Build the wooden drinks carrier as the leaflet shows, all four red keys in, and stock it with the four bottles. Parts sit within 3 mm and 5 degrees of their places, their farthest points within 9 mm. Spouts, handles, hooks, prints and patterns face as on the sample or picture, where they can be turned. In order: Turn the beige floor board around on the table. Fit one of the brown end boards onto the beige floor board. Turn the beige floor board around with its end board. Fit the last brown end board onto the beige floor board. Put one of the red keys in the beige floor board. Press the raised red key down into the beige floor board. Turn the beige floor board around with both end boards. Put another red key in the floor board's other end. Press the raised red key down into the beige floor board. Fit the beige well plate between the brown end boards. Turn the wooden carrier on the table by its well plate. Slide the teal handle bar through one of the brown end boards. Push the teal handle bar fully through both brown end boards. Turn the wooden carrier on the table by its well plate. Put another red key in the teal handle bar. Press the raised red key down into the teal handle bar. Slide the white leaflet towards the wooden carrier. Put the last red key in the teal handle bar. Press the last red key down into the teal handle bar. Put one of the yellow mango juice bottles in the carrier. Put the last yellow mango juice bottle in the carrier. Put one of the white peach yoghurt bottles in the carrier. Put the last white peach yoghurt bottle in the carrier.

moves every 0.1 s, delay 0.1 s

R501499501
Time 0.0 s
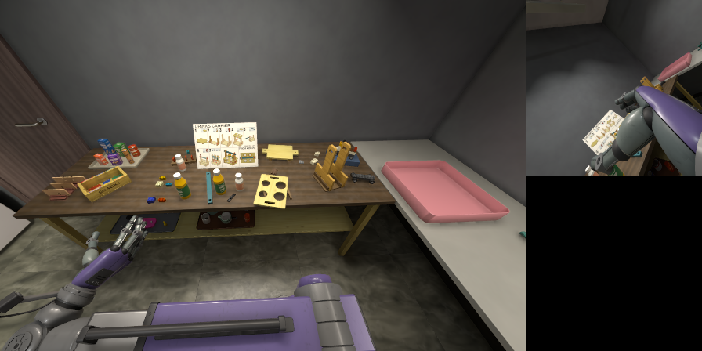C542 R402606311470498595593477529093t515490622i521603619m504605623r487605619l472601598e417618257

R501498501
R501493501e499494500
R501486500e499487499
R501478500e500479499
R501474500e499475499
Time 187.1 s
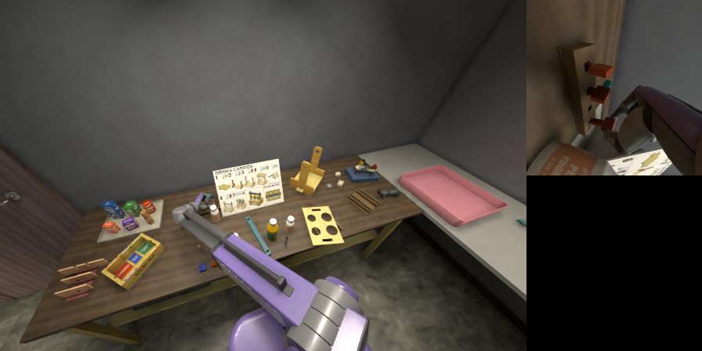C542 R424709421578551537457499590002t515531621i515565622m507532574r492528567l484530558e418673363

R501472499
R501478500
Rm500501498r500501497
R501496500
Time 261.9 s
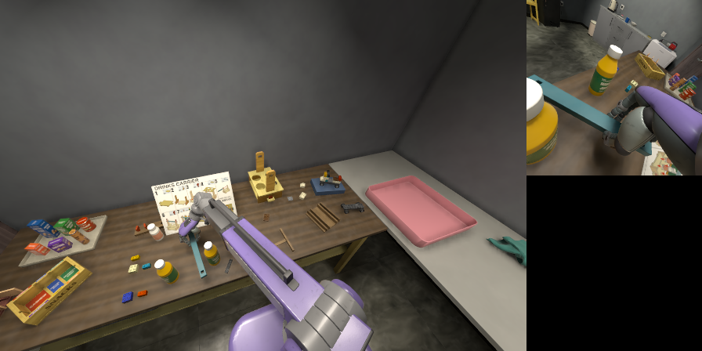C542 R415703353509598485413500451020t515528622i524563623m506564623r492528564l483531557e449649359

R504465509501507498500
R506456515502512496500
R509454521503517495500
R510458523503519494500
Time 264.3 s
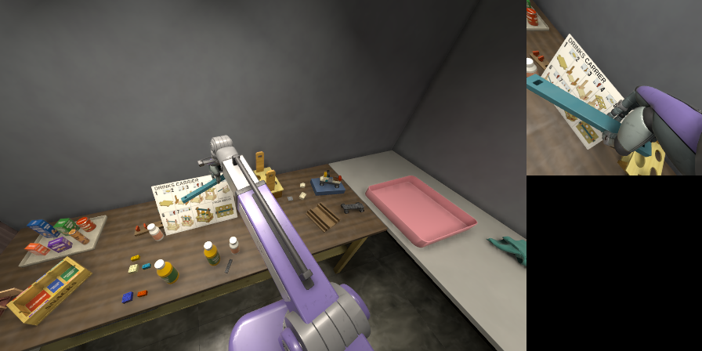C542 R447642400503598482447517583020t515528622i524563623m506563623r492528564l483531557e475594367

R526486514502521502500
R527488513502521502500
R527489513501521502500
R528491512501521502500t503521492i499490497m499492497l501500500
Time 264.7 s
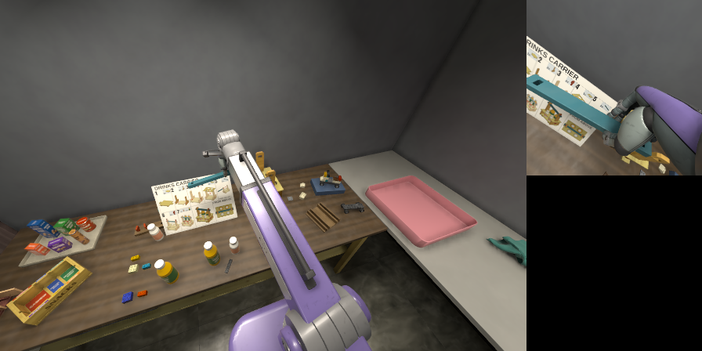C542 R456637406496599484473514595020t515528622i524563623m506563623r492528564l483531557e481590367

R528493511501521501500t504523491i498489497m499491496
R529495509502521501500t504524491i498487497m499490496
R530497508502521502500
R531499507502521502500t502523491
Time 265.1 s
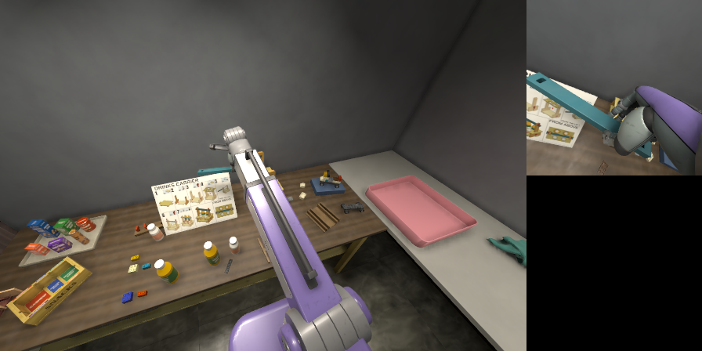C542 R467634411489599488501512599020t517529622i523565623m506564623r492528564l483531556e486589367

R531501507501521502500t502521492i499488497m500491497
R531504506502521501500t502519493i499489497m500493497
R532508505502521501500t502521492i498488497m500491497
R533512503502521501500t502524491i498487497m500490496
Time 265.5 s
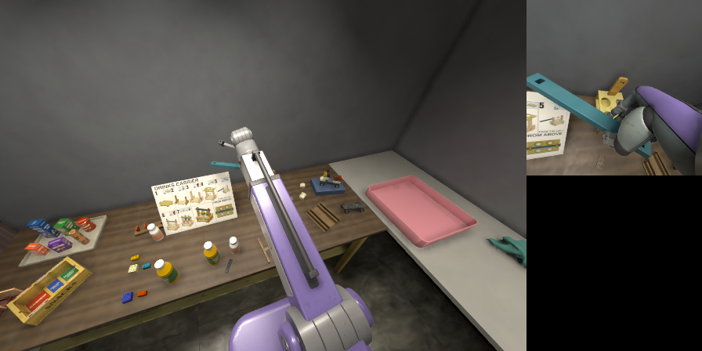C542 R478635414484598494529510595020t516528622i524564623m506564623r492528564l483531556e491590367

R533518502502521501500
R532524501503521501500
R531533500503520501500
R529543499503519500500
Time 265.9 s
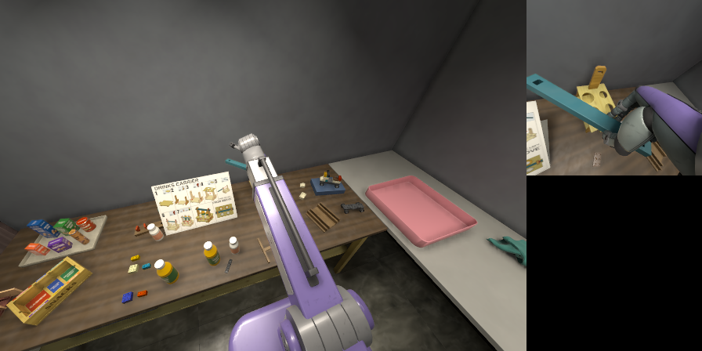C542 R491642416481598502555508583020t516529622i524563623m507564623r492528564l483531556e496597366

R524551499502515500500
R518554499502511500500
R511548499501507500500
R506538499
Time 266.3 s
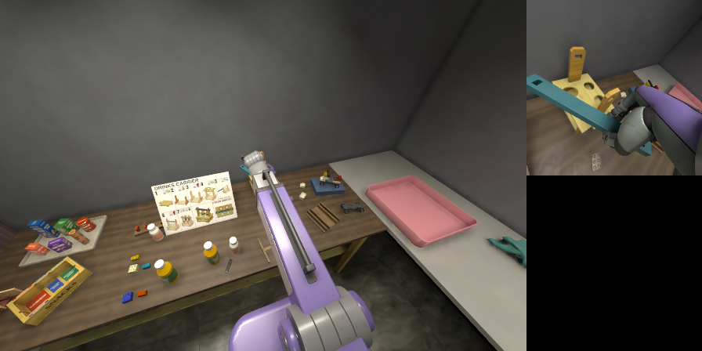C542 R500661416482598510571507570020t515529622i524563623m507564623r492528564l483531556e500613365

R503524499
hold
hold
Rt503517494i499491498m499493497
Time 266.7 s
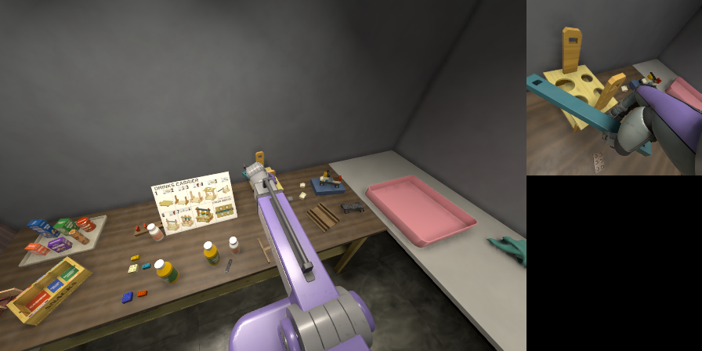C542 R502672415482598510573506568020t515528622i524563623m507564623r492528564l483531556e500622365

hold
B499500500
Ri498491498m499494498 B490500500
B475501500
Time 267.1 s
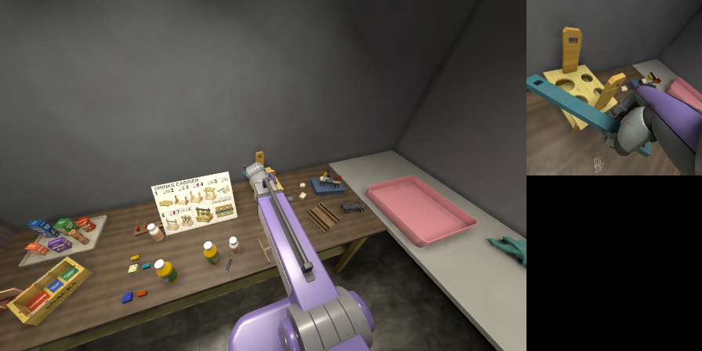C542 R502672415482598510573506568021t516528622i524563623m506564623r492528564l483531556e500622365

B462501500
R501497496501501500500 B456501500
B460501500
B474501500
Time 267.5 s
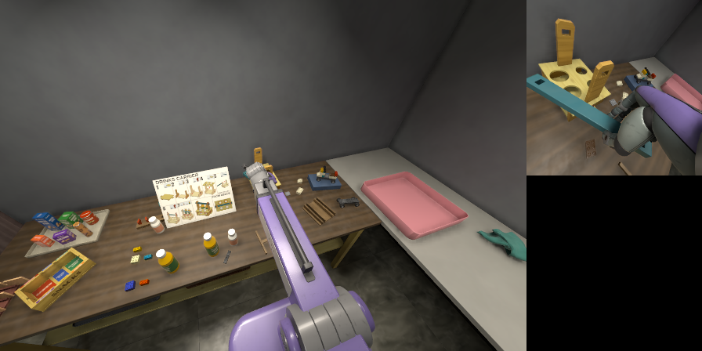C543 R505674411482598510573506568021t516528622i523564623m505564623r492528564l483531556e504624360

hold
hold
hold
R501500500
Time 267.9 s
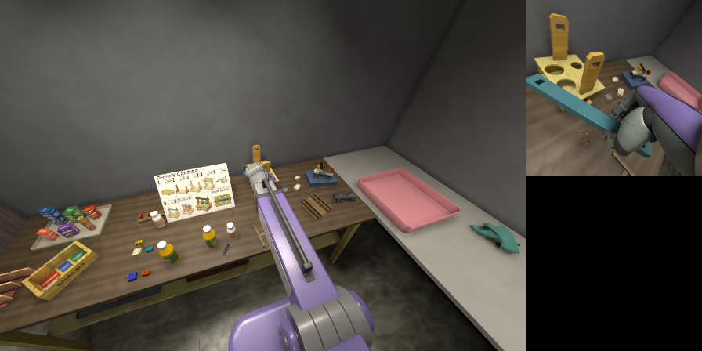C542 R501672415483598511573506568021t516528622i523564623m505564623r492528564l483531556e500622364

Rt501517495m500494498
hold
hold
R510497492501504500500
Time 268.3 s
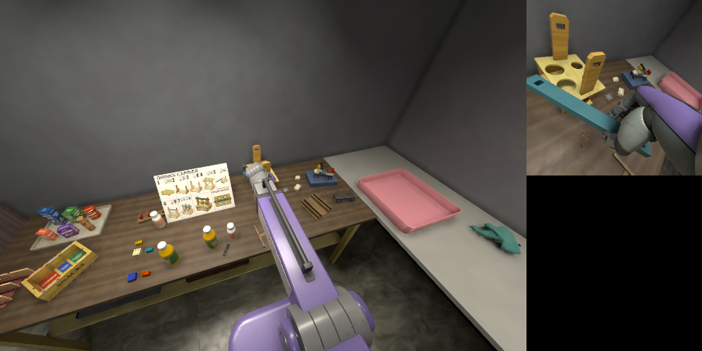C542 R501672414483598511573506568021t515528622i523563623m506564623r492528564l483531556e500622364

R521495484501509500500
R533493478502514499500
R538492477502518499500
R539492482502520499500t503520493i499490497m500493497
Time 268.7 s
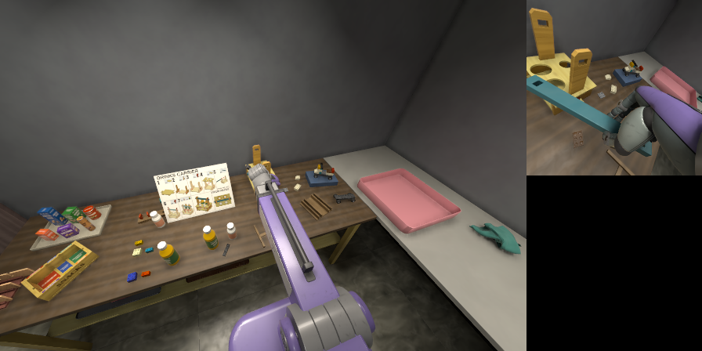C542 R508670410484598514580505560021t515528622i523563623m506564623r492528564l483531556e504621359

R535492491502520499500t503522492i499489497m500492497
R523494505501515499500t503524490i498487496m500490496
R511495515501510499500t503524491
R503497514500505499500t503520493i498488497m500492497
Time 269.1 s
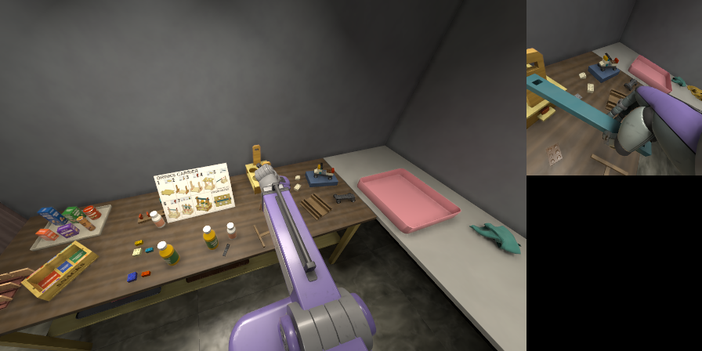C542 R521668406489597520592503539020t515529622i524564623m506564623r492528564l483531556e509620358

Rt502516495i499490498m500494498
hold
hold
hold
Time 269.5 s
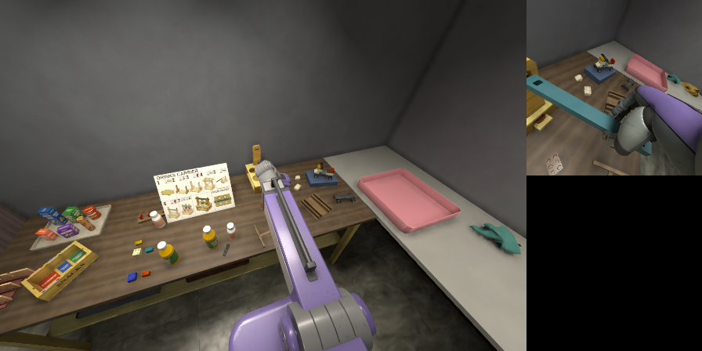C542 R522667409491598520594502535021t515528622i524564623m507564623r492528564l483531556e508619362

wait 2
R499499503500501500500
R498499506
R497499507500501500500
R498499506
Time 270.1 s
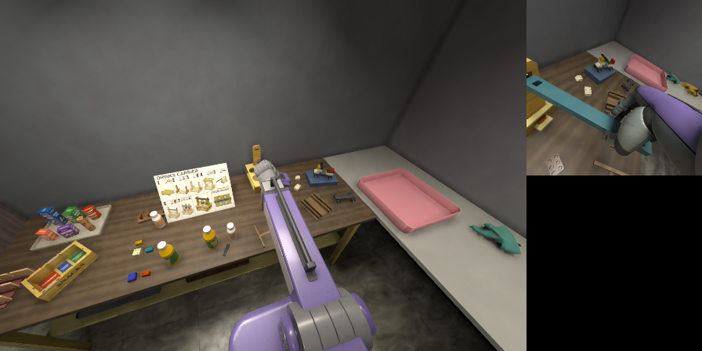C542 R521667411491598520594502534021t515528622i524564623m507564623r492528564l483531556e507619364

R498499505
R499500505
R499500505
R499499505
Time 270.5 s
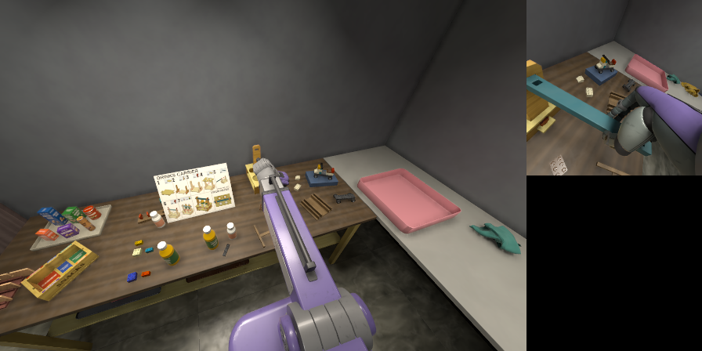C542 R520667413491598520594502534021t515528622i524564623m507564623r492528564l483531556e506619366

hold
hold
hold
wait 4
R499497505498500500500
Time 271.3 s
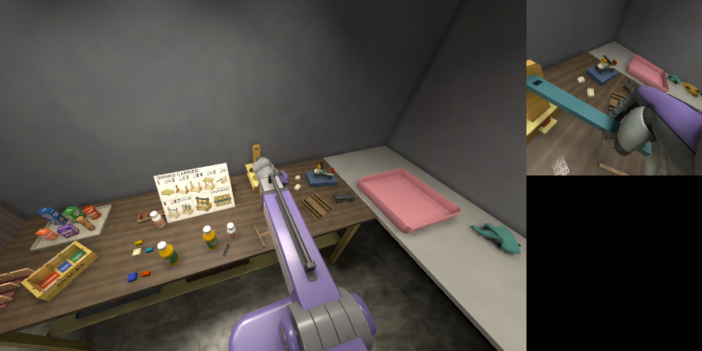C542 R520667414491598520594502534021t515528622i524564623m507564623r492528564l483531556e506619367

R497494510496500499500t503517494
R496492513495500499500
R495492513495500499500
R496494512496501499500
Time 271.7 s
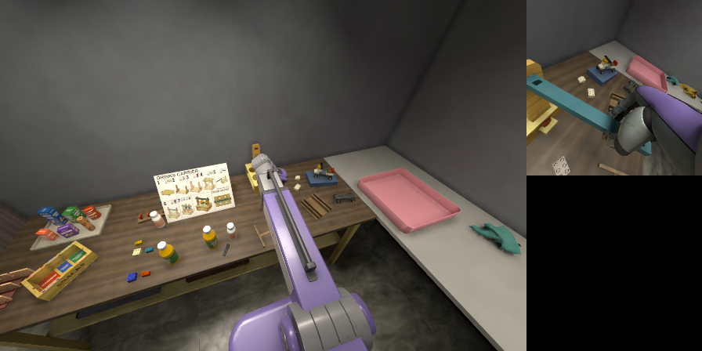C542 R519666417492598516594502534021t515528622i524564623m507564623r492528564l483531556e504617372

R496496512
R497498511499500500500t503518494i498489497m499493497
R497499510t504520493i498488497m499491497
Rt505522492i498487497m499490496
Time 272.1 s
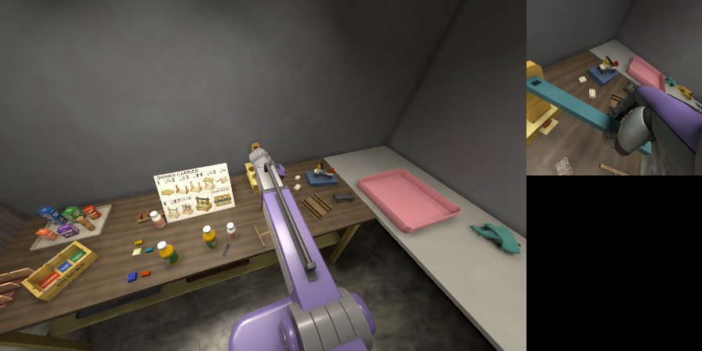C542 R517664422493599512594503533021t515529622i524564623m506564623r492528564l483531556e502615379

R500500503t505524491i498486496
hold
hold
hold
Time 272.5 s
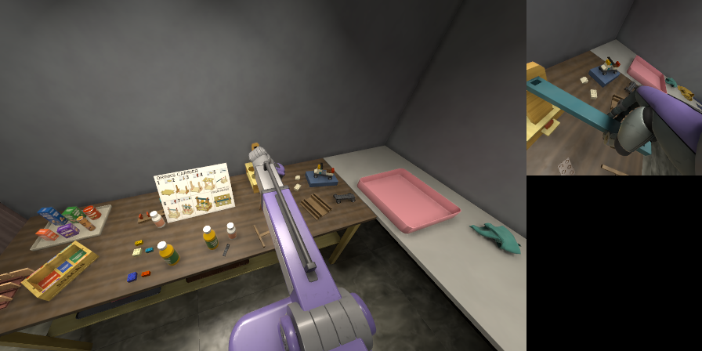C542 R516664423493599511594503533020t514529622i523563623m506564623r492528564l483531556e501615381

hold
hold
R497498507499501500500
R493497514498502499500
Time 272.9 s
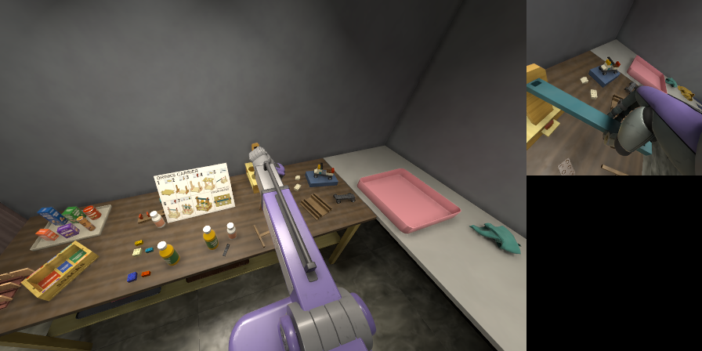C542 R516664423493599511594503533020t514529622i523563623m506564623r492528564l483531556e501615381

R491497518498502499500
R492498517498502499500
R495499511
hold
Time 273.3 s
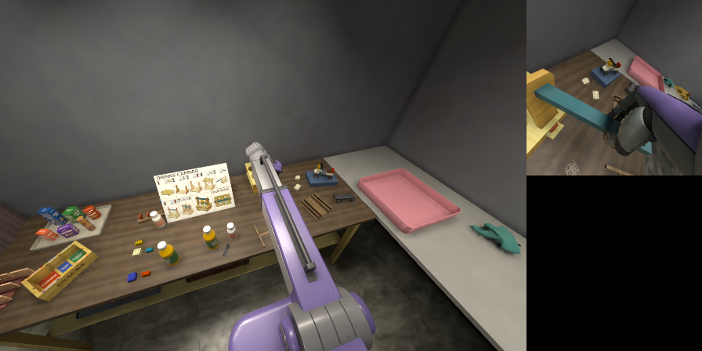C542 R513663429495600508595503530020t514529622i523563623m506564623r492528564l483531556e498614388

hold
hold
Rt507524491
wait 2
R497500507500501500500
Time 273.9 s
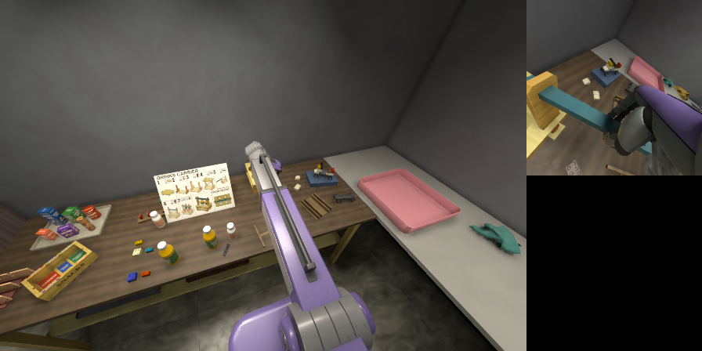C542 R513663430495600508595503530020t515528622i523563623m506564623r492528564l483531556e497614390

R494501513501502500500
R492502517501502499500
R493502516501502499500
R496501511
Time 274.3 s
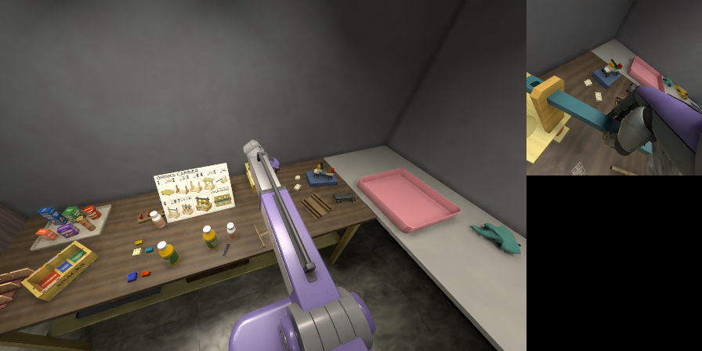C542 R510664434496600508596502528020t514528622i523563623m506564623r492528564l483531556e495615394

hold
hold
hold
hold
hold
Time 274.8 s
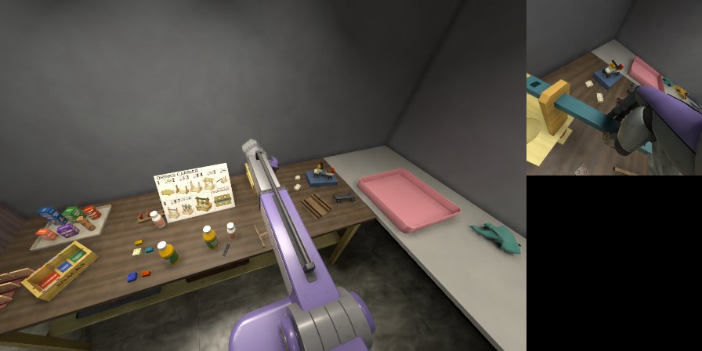C542 R510664436496600509596501528020t515528622i523563623m506564623r492528564l483531556e493615397

hold
R498501506
R496502513501500501500
R495502517
R496502516
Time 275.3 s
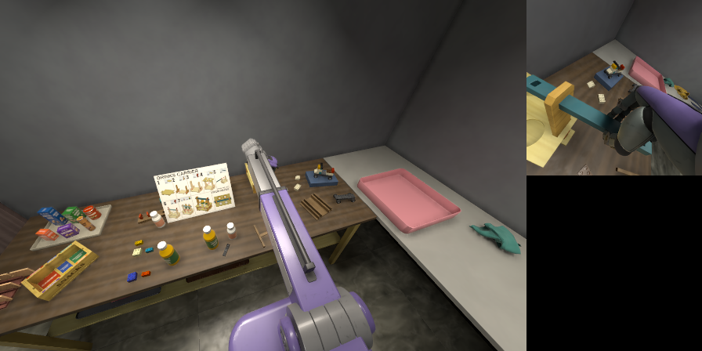C542 R509664439496599509596502528020t515528622i523563623m506564623r492528564l483531556e493615399

R498502511
R499501505501500500500
hold
hold
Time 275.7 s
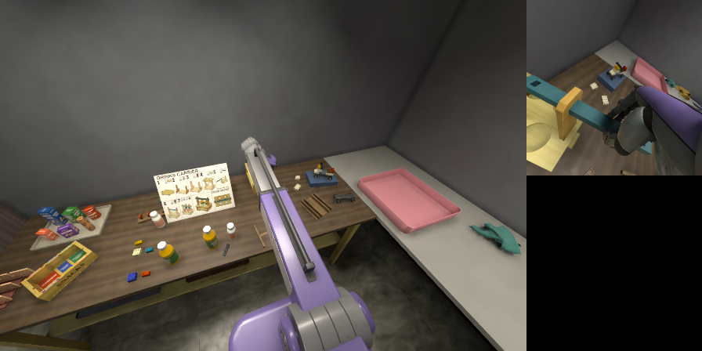C542 R508665443496599509596502528020t515528622i523563623m506564623r492528564l483531556e492616403

hold
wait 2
R499500507501500501500
R497501513
R496502517
